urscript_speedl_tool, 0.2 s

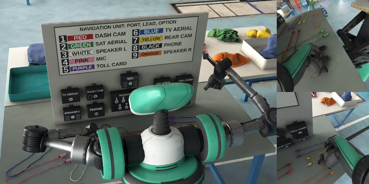R 388 1009 1495, -42 91 0, 56 26 79, 12, tips 17 28 106, 18 66 107, 6 43 75, -10 40 66, -21 39 60. L -71 1276 1219, 14 92 -36, -92 0 -38, 11, tips 17 -29 106, 17 -66 108, 6 -44 74, -10 -40 66, -21 -39 60. Base. Camera 1272, 2 57 82, 100 -3 0

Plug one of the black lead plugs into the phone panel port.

speedl(in_tool([0.000, 0.000, 0.000, 0.00, 0.00, 0.00]), a=5) # right
rq_move(223) # right
set_thumb([0.000, 0.000, 0.000]) # right
set_index([0.000, 0.000, 0.000]) # right
set_middle([0.000, 0.000, 0.000]) # right
set_ring([0.000, 0.000, 0.000]) # right
set_little([0.000, 0.000, 0.000]) # right
speedl(in_tool([0.000, 0.000, 0.000, 0.00, 0.00, 0.00]), a=5) # left
rq_move(239) # left
set_thumb([0.000, 0.000, 0.000]) # left
set_index([0.000, 0.011, 0.000]) # left
set_middle([0.000, 0.000, 0.000]) # left
set_ring([0.000, 0.000, 0.000]) # left
set_little([0.000, 0.000, 0.000]) # left
set_base([0.000, 0.000, 0.00])
